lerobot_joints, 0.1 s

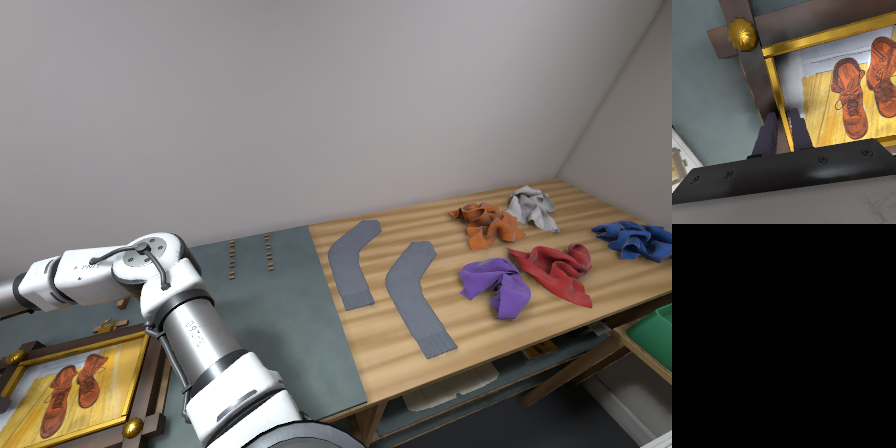R joints -20 95 -93 78 -85 89 98, 555 511 903, 1 -2 -100, 0 -100 2, 19. Torso joints 626. Base. Camera 251 -25 1428, 74 -23 -64, -30 -96 0
{"j1.pos": -19.7, "j2.pos": 94.7, "j3.pos": -92.7, "j4.pos": 78.0, "j5.pos": -85.1, "j6.pos": 89.4, "j7.pos": 97.5, "grip.pos": 17, "t1.pos": 625.9, "forward.pos": 0.0, "left.pos": 0.0, "turn_left.pos": 0.0}

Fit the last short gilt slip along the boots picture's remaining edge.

{"j1.pos": -19.7, "j2.pos": 94.9, "j3.pos": -92.6, "j4.pos": 77.9, "j5.pos": -84.9, "j6.pos": 89.6, "j7.pos": 97.5, "grip.pos": 17, "t1.pos": 626.1, "forward.pos": 0.0, "left.pos": 0.2, "turn_left.pos": 0.0}
